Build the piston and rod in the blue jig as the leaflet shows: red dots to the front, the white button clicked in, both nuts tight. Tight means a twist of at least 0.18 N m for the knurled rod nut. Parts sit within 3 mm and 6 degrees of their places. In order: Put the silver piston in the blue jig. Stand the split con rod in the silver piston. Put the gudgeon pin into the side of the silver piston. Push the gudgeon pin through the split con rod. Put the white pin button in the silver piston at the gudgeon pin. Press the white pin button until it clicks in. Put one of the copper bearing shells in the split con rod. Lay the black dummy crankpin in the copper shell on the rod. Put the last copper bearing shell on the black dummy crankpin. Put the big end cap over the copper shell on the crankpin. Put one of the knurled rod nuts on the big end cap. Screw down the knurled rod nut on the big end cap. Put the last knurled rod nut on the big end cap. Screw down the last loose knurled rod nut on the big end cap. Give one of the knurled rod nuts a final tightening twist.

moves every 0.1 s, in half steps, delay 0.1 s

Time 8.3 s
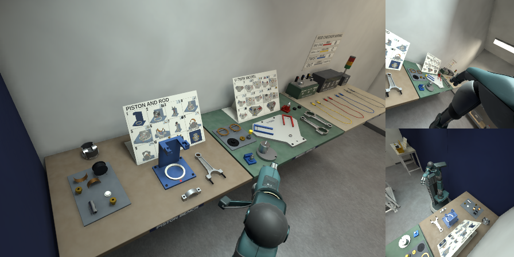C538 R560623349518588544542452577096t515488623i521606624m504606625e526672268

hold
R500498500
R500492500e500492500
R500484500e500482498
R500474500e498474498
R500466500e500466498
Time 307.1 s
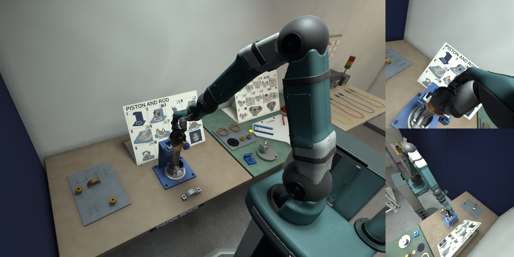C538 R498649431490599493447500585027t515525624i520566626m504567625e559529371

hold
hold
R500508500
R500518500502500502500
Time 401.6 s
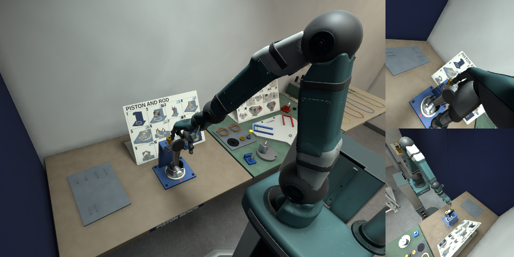C538 R503645412500600500428500570066t515493624i518601625m505546593e566523356

R500500500t500494499i505505499m501557532
Rt500497499m502539513
Ri501503499m501522501
hold
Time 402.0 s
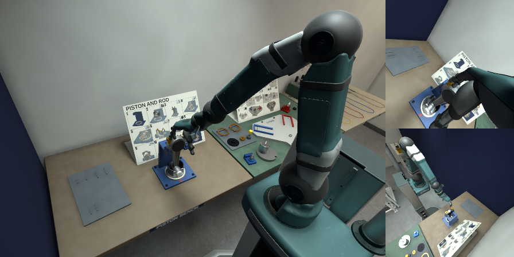C538 R503645412500600500428500570096t515488623i523606624m506601626e566523356

hold
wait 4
R498498502t500502501i500499500m500499500
R491494509502496498500t500517501i500488501m500488500
R482488519504492496500i500486501
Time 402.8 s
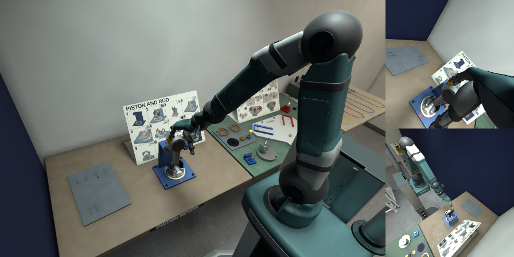C538 R503644412500600501428500569096t515489623i523604625m506605625e565523356

R474484526508488495500t500512500i500487500m500488500
R470482530510484495500t500511500i500489500m500488500
R470482528511482493500t500514500i500488500m500488500
R474484526511482493500t500513500i500488500m500488500
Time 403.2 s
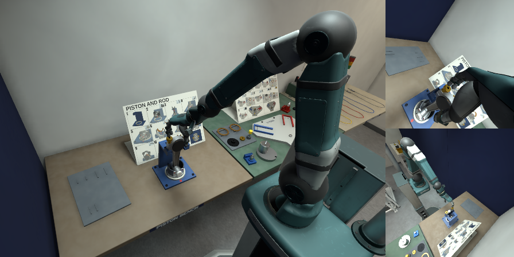C538 R498641418504600507421499562063t515509624i523586625m506587625e563524358

R478488522513482493500t500504500i500494500m500489500
R483494517513482493500t500502500i500495500m500495500
R485498511513482493500t500499500i500499500m501500500
R487498507512482495500t500505499i500497499m500499499
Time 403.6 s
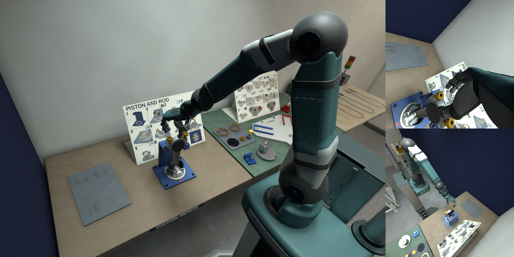C538 R493639423508598516414499551044t515517624i523576625m506576625e561525360

R492500505513482493500t500501500i500499500m500498500
R494502506513482493500t500505500i500497500m500496500
R494504506511484493500t500502500i501500500m500499500
R492506505510486495500t500499500
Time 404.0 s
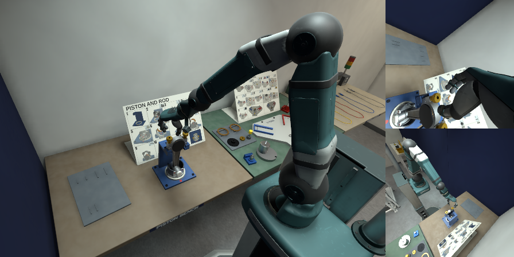C538 R492639424510596526408499539038t515521624i523574625m506574625e560525361

R494510504508488497500t500498500i500501500
R496516502506490496500
R498524500504494498500
R498526500
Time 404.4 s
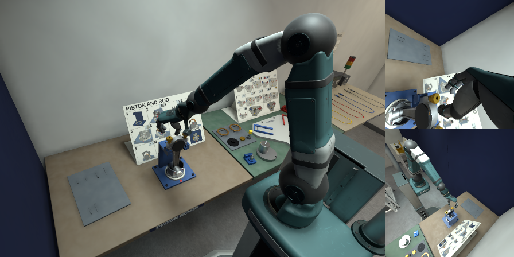C538 R490642425511594532405500531040t515520624i524575625m506574625e557527363

R500518500
hold
hold
hold
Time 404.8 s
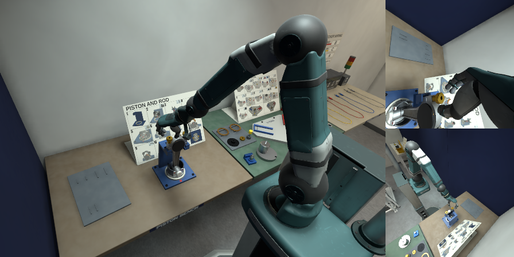C538 R490645425510594533405500531040t515519624i524575625m506574625e556527364

hold
hold
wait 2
R500514502
R500526502
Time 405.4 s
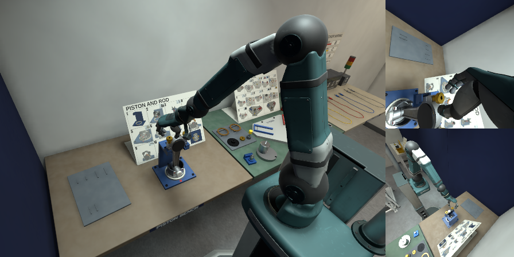C538 R490646425510594533405500531040t515519624i524575625m506574625e555528364

R500528502
R500522502
R500512500
R500504500
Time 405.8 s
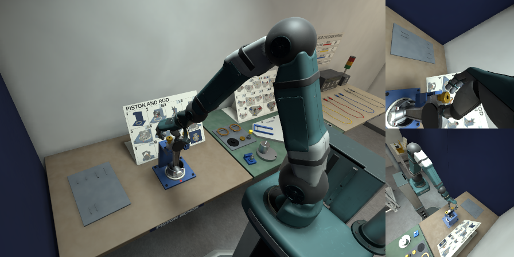C538 R490650426511594533405500531040t515519624i524575625m506574625e553530367

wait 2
Rt500505500i500496500m500496500
hold
Ri500496500m500496500
Rt500504500i500496500m500496500
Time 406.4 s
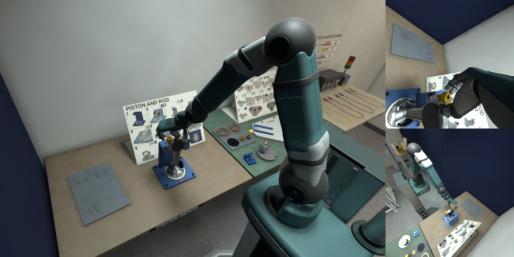C538 R490651426511594533405500531033t515524624i524571625m506571625e553530367

Ri500496500m500496500
Rt500504500i500496500m500496500
Rt500504500i500496500m500496500
Rt500504500i500496500m500496500
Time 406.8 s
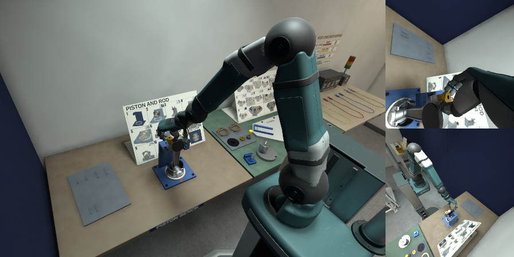C538 R490650426510594533405500531024t515527624i524566625m506566625e553530367

Rt500499500i500496500m500496500
Rt500501500i501500500m501500500
Rt501513497i499495499m500496498
Rt502525492i498490497m499490496
Rt503531487i497485495m499486494
Ri498485494
Rt504530487i498484494m500485493
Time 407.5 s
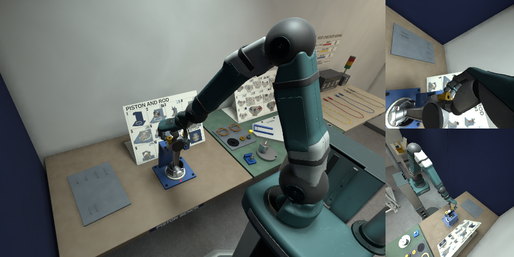C538 R490651426510594533405500531017t515531624i524563625m506563625e553530367

hold
R500498502496506502500
R500498502488514503500
R500498504484520505500
R500498504483522507500
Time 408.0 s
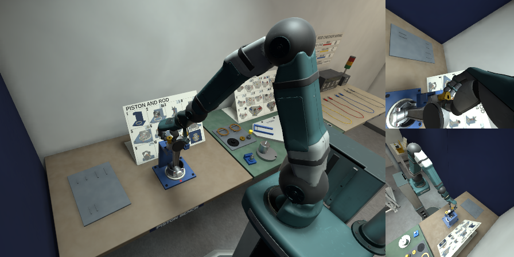C538 R490651426511596527407500537017t515531624i524563625m507563625e553530367

R500498504485524509500
R502498504485524509500
R502498504487520507500
Rt508531487i497486495
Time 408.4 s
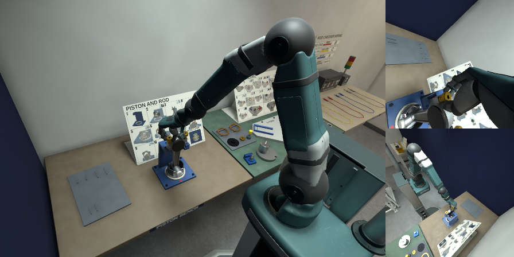C538 R490651426509599514415500552017t512531624i524562625m507563625e553530368

hold
hold
hold
hold
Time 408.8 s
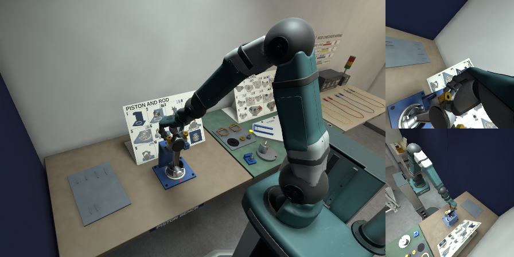C538 R490651426508599513416500554017t513531624i524562625m507563625e553530368

R502498502
Rt509531487
hold
hold
R502498502494512506500
